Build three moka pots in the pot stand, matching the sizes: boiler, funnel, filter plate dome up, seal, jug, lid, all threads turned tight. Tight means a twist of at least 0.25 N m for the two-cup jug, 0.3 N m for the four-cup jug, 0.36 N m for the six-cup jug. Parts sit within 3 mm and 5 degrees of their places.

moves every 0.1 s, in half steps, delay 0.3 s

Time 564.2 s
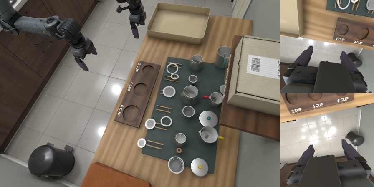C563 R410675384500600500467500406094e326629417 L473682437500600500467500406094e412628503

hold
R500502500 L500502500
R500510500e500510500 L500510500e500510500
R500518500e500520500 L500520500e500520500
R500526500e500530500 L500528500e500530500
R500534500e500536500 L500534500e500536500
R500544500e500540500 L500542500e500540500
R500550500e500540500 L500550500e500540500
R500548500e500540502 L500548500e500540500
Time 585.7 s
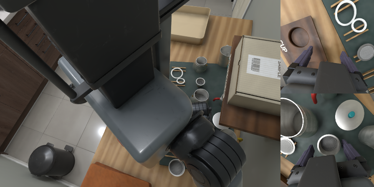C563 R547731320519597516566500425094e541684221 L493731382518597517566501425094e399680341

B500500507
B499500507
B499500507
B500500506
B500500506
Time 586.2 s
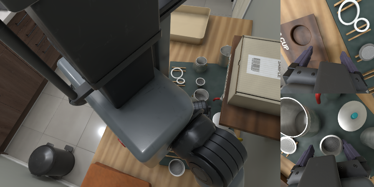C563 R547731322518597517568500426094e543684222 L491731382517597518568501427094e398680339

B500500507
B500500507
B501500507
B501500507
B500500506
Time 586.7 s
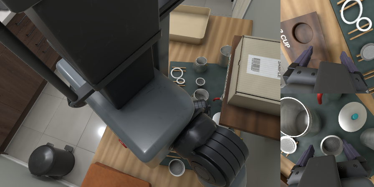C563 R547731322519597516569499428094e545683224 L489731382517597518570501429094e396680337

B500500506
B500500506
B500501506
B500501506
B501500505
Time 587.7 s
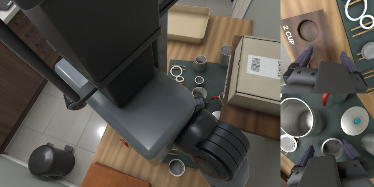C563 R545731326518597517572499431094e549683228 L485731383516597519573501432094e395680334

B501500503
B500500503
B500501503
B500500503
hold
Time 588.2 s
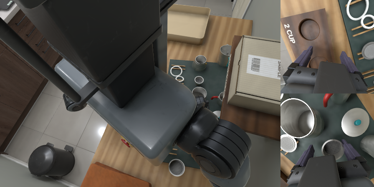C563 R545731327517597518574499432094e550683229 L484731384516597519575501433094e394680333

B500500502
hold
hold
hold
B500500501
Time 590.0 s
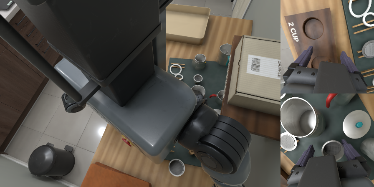C563 R544731331516597519576500435094e551684231 L481731384515597520576501436094e393680331

R501492496 L500482500
R504480489 L500462500
R500464488 L500446500
R490450489 L500440500
R473444496 L500444500
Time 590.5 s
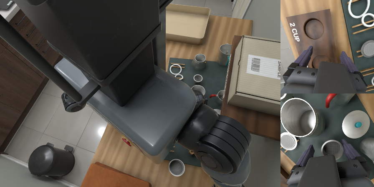C563 R544730330516597519576500435094e551683231 L481728385515597520576501436094e393680332

R460446505 L500456500
R457458509 L500476500
R463472510
R479486506 L500500500
R492496501
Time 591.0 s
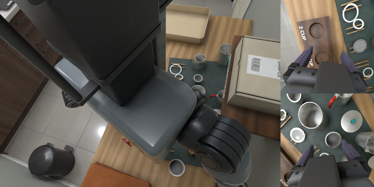C563 R538716329516597519576500435094e553683233 L481714385515597520576501436094e392680337

hold
hold
hold
B499502496
B496505489
B493508480
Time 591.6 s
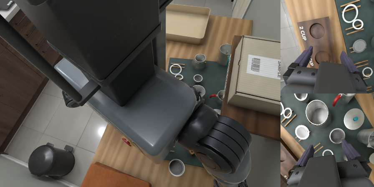C563 R534714330516597519576500435094e554685237 L481714385515597520576501436094e392681338

B491512471
B489516463
B487519457
B485521450
B483524443
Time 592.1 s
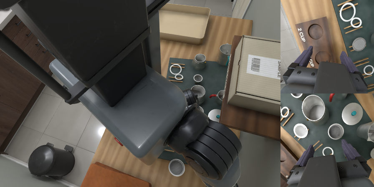C563 R531714326518597517571500430094e546685233 L482714384517597518572501430094e390681343

B481527438
B480529433
B479531428
B478533425
B477534422
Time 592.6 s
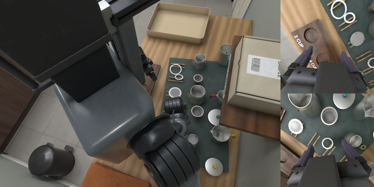C563 R520714316521597513555500416094e517685223 L484714384520597515555501417094e386681361

B476535420
B476536419
B477535419
B477535420
R502500500 B477534421
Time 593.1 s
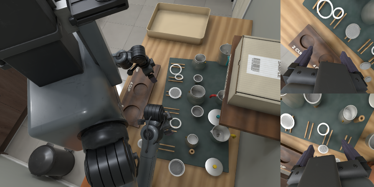C563 R499714306524597506524500403094e462685219 L487714382524597507525501403094e388681395

B477533424
B478532427
B480530431
B482528436
B483525441
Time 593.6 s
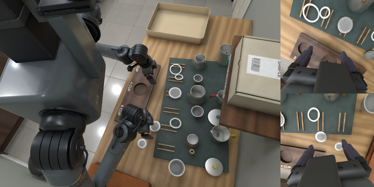C563 R480714304525597499497500400094e426685228 L490714379525597501498501400094e397681416

B484522447
B485519455
B488517462
B491513469
B493510477
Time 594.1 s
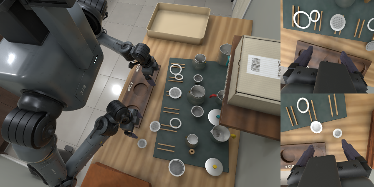C563 R465714305524597494475500403094e393685245 L491714377524597495475501403094e410681435

B495506485
B498503493
hold
hold
hold
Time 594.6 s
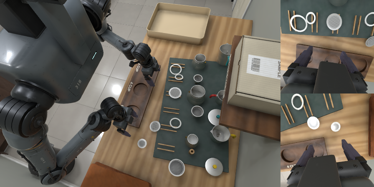C563 R459714307523597491466500406094e379685256 L492714376524597493466501406094e417681442

hold
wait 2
R500498500 L500498500
R500490500e500490500 L500490500e500490500
R500480500e500478500 L500480500e500478500
R500468500e500466500 L500468500e500466500
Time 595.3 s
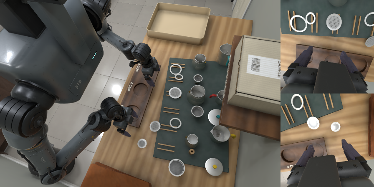C563 R459714307523597491466500406094e380685256 L492714376524597493466501406094e417681442

R500458500e500462500 L500458500e500462500
R500450500e503460504 L500450500e504460499
R500452500e502462502 L500452500e504460499
R500456500e500460502 L500456500e502460500
R500460500e500460500 L500460500e500460500
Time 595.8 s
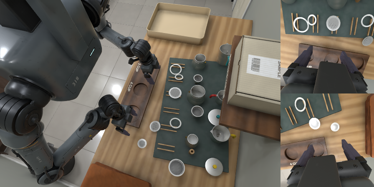C563 R459707307523597491466500406094e380679256 L492707376524597493466501406094e417674442

R500460500e500460500 L500460500e500460500
R500460500e500460500 L500460500e500460500
R500464500e500460500 L500462500e498460500
R500462500e500460500 L500462500e500460500
R500462500e500460500 L500462500e500460500
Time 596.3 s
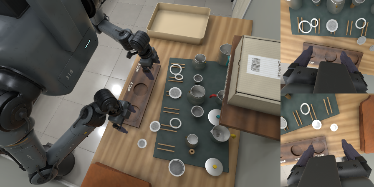C563 R459694307523597491466500406094e380668256 L492694376524597493466501406094e418663442

R500462500e500460500 L500462500e500460500
R500460500e500460500 L500460500e500460500
R500460500e500460500 L500460500e500460500
R500462500e500460500 L500462500e498460500
R500462500e500460500 L500462500e498460500
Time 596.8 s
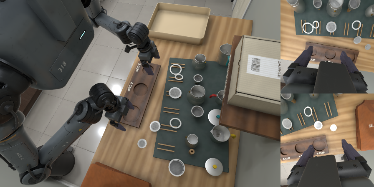C563 R459683307523597491466500406094e380657256 L492683376524597493466501406094e418652442

R500466500e500458498 L500466500e498458500
R500476500e497462496 L500476500e496462501
R500488500e497478496 L500490500e496480501
hold
hold
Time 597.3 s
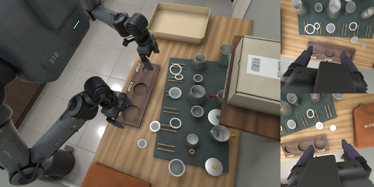C563 R459673307523597491466500406094e380645256 L492673376524597493466501406094e417641442

hold
L500498500
R500500500
L510506496500500502500
L525516490
L549532480501500506500
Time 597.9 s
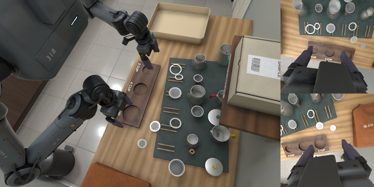C563 R459671307523597491466500406094e380643256 L492672376524597493466501406094e417638442

L572550472503500508500
L585560463504500510500
L589562465504500512500
L591562464504500512500
L593562464504500510500
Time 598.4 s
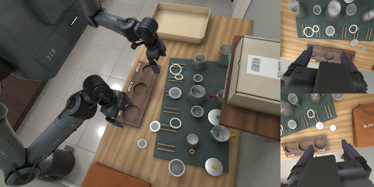C563 R459672307523597491466500406094e380643255 L502679372519598494466501406094e422645429

L593564464504500510500
L591564464504500510500
L589562465504500510500
L586558467504500510500
L571546474503500506500
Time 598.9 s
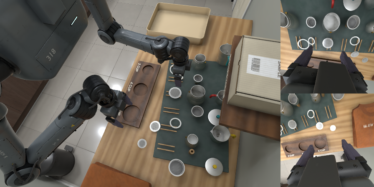C563 R459671307523597491466500406094e380642255 L527697362508600497466500406094e443651405

L548532484501500504500
L525518494
L510506498
hold
hold
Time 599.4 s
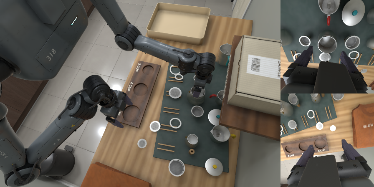C563 R459671307523597491466500406094e380642255 L548711353499600500466500406094e466645389

hold
L498512500502498500500
L498524502
L500526502
L500524500
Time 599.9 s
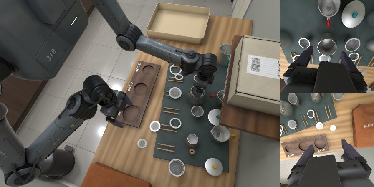C563 R459671307523597491466500406094e380643256 L549712353500600500466500406094e466645389

L500516498
L498506500
L500510502
L500520502
L500518500
